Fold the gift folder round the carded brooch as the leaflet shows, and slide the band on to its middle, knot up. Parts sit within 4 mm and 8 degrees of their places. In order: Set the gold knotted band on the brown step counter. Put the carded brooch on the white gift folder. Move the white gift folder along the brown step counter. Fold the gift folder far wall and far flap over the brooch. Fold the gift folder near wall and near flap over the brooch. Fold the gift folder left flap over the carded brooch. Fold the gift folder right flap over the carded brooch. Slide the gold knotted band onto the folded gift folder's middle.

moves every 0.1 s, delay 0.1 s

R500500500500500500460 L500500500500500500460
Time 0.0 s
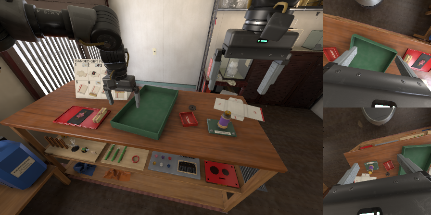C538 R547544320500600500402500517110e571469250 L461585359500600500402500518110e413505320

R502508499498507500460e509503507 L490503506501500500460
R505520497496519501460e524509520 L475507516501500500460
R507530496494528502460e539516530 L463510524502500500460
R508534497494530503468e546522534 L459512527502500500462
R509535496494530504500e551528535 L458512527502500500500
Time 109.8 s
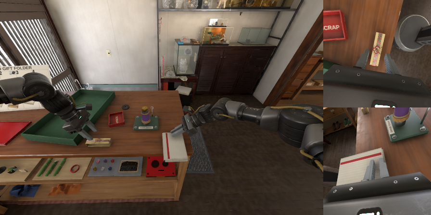C538 R514635360421561493496507600013e600567311 L416625351534594501501500400045e359548300

L507514500
L512526499
L511529499499500500500
L505521500
L501511500500499500500
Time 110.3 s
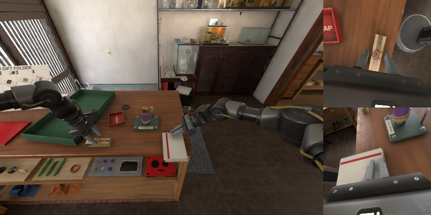C538 R514635360421561493496507600013e600567311 L420633350534594500501500400045e360551302

hold
hold
L500500500
hold
L500500500500500500497
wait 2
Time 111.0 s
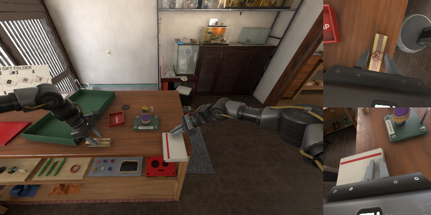C538 R514635360421561493496507600013e600567311 L420635350534594500502500400045e361552303

hold
L500500500500500500497
hold
L500500500500500500497
hold
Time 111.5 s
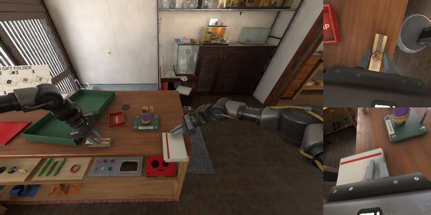C538 R514635360421561493496507600013e600567311 L420635350534594501502500400039e361552303

L500500500500500500497
hold
L500500500500500500497
hold
L500500500500500500497
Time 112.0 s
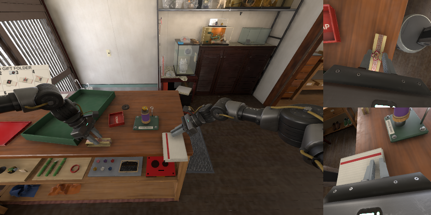C538 R514635360421561493496507600013e600567311 L420635350534594501502500400031e361552303

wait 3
L503486499
L508472498
L524468494e505483504
L541476489
L552487486
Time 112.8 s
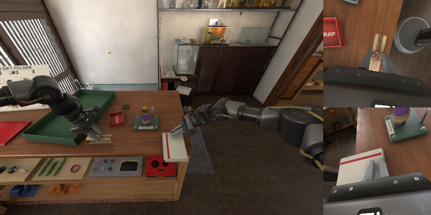C538 R514635360421561493496507600013e600567311 L426626349534594501502500400031e361548303

L555496485
L556501485
L557501485
L558501484e538492532
L557500484
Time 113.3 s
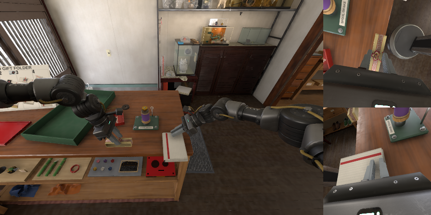C538 R514635360421561493496507600013e600567311 L454624341534594501502500400031e373545316

L557500485
L556501485
L557501484502500500500
L556501484505499500500e558494525
L556502482507499500500e563493522
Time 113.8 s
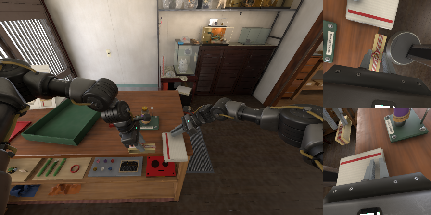C538 R514635360421561493496507600013e600567311 L482625333534594502502502400031e397542331

L555503479507500500500e568493518
L553506473507500500500e573495514
L549510471507500500500e577497508
L544516471508500500500e577503503
L538521474508500500500e572511499
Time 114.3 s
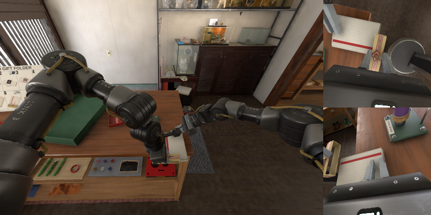C538 R514635360421561493496507600013e600567311 L508628321533593514503514401031e433539339

L527525484507500500500e555515497
L514524495506500500500
L504515501504500500500
L500506501502500499500
hold
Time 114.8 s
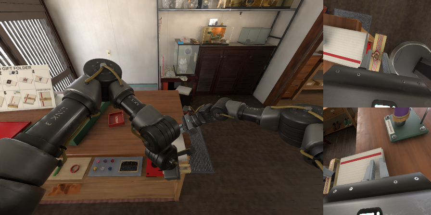C538 R514635360421561493496507600013e600567311 L518637315533592523503524403031e456545338

L500500500
hold
L501499504
L502499510500499500500
L501499513
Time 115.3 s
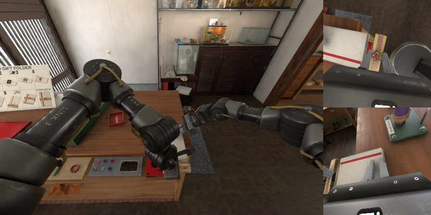C538 R514635360421561493496507600013e600567311 L518637316534591523503524403031e456546338

L500500512
L500499509
L500498505499500500500
L500498505496500500500
L500498507492500500500
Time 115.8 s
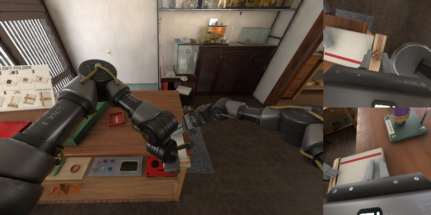C538 R514635360421561493496507600013e600567311 L518637321533591523504523403031e452546339

L499498508488500499500
L499497509486500499500
L499498509487500500500
L500497509490500500500
L500497510493500499500
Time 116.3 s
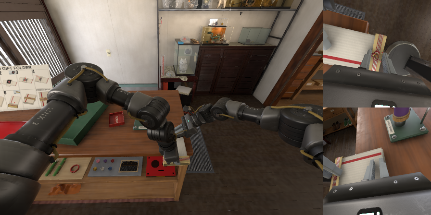C538 R514635360421561493496507600013e600567311 L518636325534594504504503400031e441549340

L500497513495500499500
L499497516496500500500
L499498518
L499499520
L499500523
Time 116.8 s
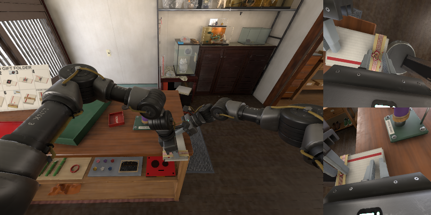C538 R514635360421561493496507600013e600567311 L518634332534594497504496400031e437549341

L499501528
L499501532
L499500527
L499500515
hold
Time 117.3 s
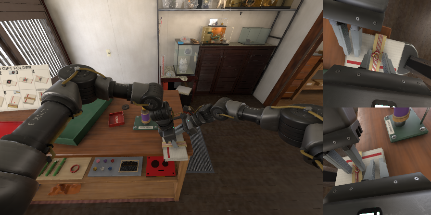C538 R514635360421561493496507600013e600567311 L518635345534594497504496400031e436550341

hold
hold
R501501500
R504499500500500499500
R511488499501500497500
R519475498502500495500
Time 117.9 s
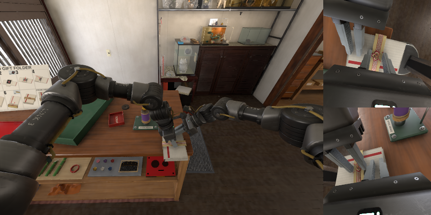C538 R515635360422562493496507600013e600567311 L517635346534594498504496400031e436550341

R534470495502500494500 L500499500
R546474490502499494500 L500498501
R554481487502499494500 L501493509501500500500e502491499
R555483487502499495500 L501489518501501500500
R556485486502500494500 L501491530502501500500
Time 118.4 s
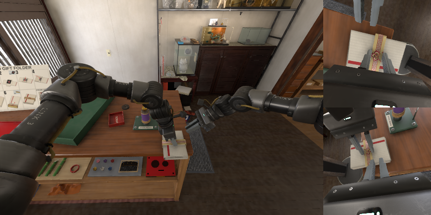C538 R535623356428569495496503600013e613554305 L517633348534594498504497400031e436549340

R554485486502500494500 L501498535502501500500
R549486488502499494500 L501506529502501500500
R541489490502499495500 L500511517502502500500
R526493494501500496500 L500509507
R510497497
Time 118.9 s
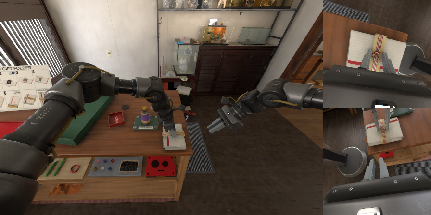C538 R559616350435576498496500600013e627543293 L518635360534594500501499400031e439548340

hold
hold
hold
L500500500500500500513
hold
hold
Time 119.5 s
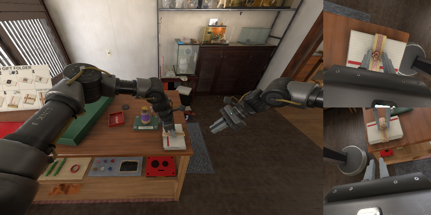C538 R560616350436576498496500600013e628542292 L518635361534594500501500400031e439549340

hold
hold
hold
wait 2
L499486500
L496473498
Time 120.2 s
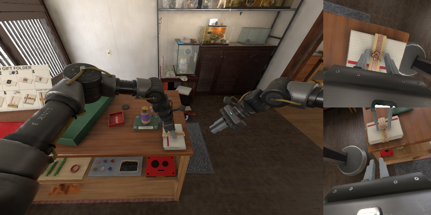C538 R560616350436577498496500600013e628542292 L518635361534594500501500400044e439549340

L487463494
L476464489
L464470486
L457479483
L454484482
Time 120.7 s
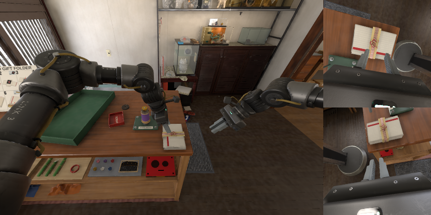C538 R560616350436576498496500600013e628542292 L507619356534594501501500400044e429539339

L455486482
L460487483
L467490486e466491487
L480493492
L492498497
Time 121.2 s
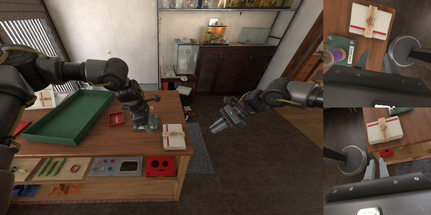C538 R560616350436577498496500600013e628542292 L488612349534594501501500400044e407534333

L499500499
hold
hold
R485512506500500503537 L506513506500500499497
R470525514500500506500 L512527513500500497500
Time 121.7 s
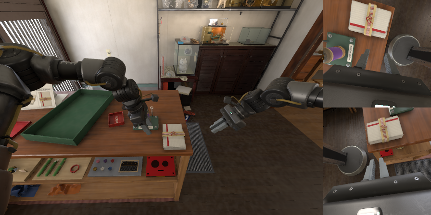C538 R560616350435576498497500600013e628542292 L487612348534594500501500400044e405533332

R460535519499501507500 L517537518500500497500
R459535521500501507500 L518538520500500497500
R460534518500501508500 L517537516501500497497
R462532514500501508500 L514535513501500496500
R469527509500502508500 L510530509501500496497
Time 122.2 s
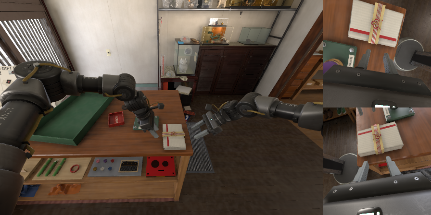C538 R541633359426568497497501600050e617557302 L495630356538592500501500400038e412546337

R477520505501502507500 L505523507501500497500
R485511502501501505500 L504513503500500498497
R492503500 L505504500
L506500499500500499497
R499500500 L506499500
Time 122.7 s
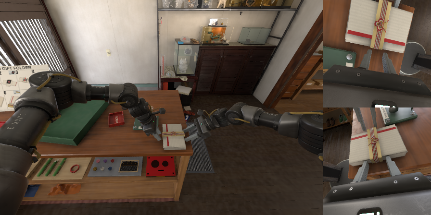C538 R532640361421562499499500600050e611569305 L498638359542591500500500400029e414554338

R499500500 L506500500501500500497
L505500500
L504499499500500500497
L502499500
L501499500500500500497
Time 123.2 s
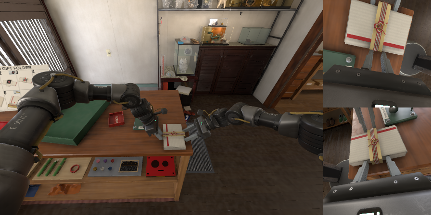C538 R532640361421562499499500600050e612569305 L500638359542591500501500400023e416554339

L501500500
L501500500500500500497
hold
L501500499500500499497
L499500499
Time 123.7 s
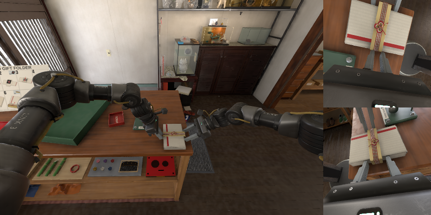C538 R532640361421562499499500600050e612569305 L500638359541591500501500400014e416554339

L496500500
R504497500500500499500 L491493497500500501500
R513491500500500497500 L485482493e486481495
R524482500500500496500 L481468487500500502530e482472492
R532474500500500496500 L478457481500500503500
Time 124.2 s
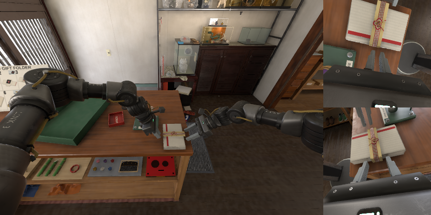C538 R535637361423563499499500600050e612567305 L496634357541591501501500400014e413551337

R536469500500500496500 L478454478500500503500
R537467501500500496500 L480458480500500503500
R535468501500500495500 L485470485
R531472501500500495500 L493484493
R521480501500500496500 L498496498
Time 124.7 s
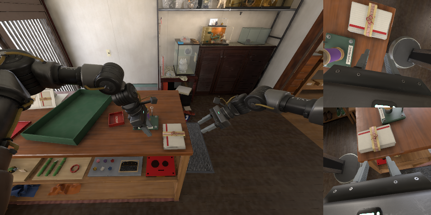C538 R552622361428569500499500600050e620553300 L487615349538593501501501400044e403537332

R510491501
hold
R500500500
hold
hold
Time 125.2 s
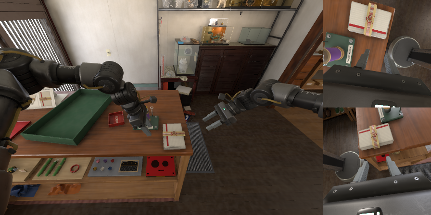C538 R556618361429571499499500600050e621548298 L487614348537593501501500400044e402536332

hold
hold
hold
hold
hold
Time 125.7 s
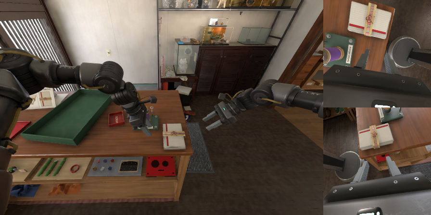C538 R556618361429571499499500600050e621548298 L487614348537593501501500400044e402536332

done
